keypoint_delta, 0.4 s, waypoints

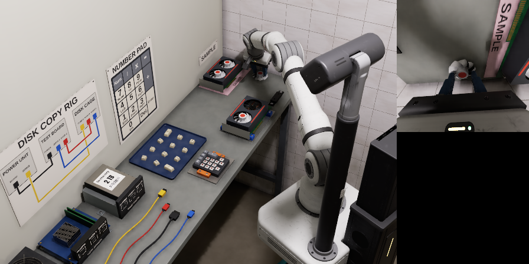R 219 1300 1895, 19 93 31, -87 1 50, 40. Base. Camera 1328, -3 66 75, 100 4 0

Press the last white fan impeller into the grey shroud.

R500502499
